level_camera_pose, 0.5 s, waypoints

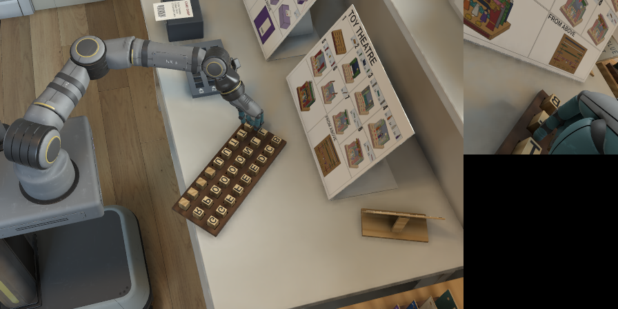R 88 1223 892, 0 100 0, 83 0 -56, 16, tips 12 19 105, 13 60 105, 5 37 62. Base. Camera 1255, 3 84 54, 100 -3 0
R522806473500600500583500444016t500500500i500500500m500500500 B500500500

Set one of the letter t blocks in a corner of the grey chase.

R522806473500600500583500444008t500506500i500495500
